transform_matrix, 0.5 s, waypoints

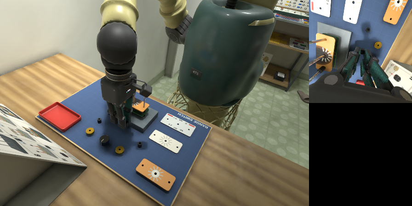R 688 38 889, -1 0 -100, 98 20 -1, 12. Camera 927 346 1291, -59 -47 -65, -68 73 10
matrix: -0.202 0.979 -0.006 0.688 0.979 0.202 -0.002 0.038 -0.001 -0.007 -1.000 0.889; gripper: 0.012

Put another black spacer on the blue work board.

matrix: -0.203 0.979 0.001 0.690 0.979 0.203 0.000 0.039 0.000 0.001 -1.000 0.832; gripper: 0.000
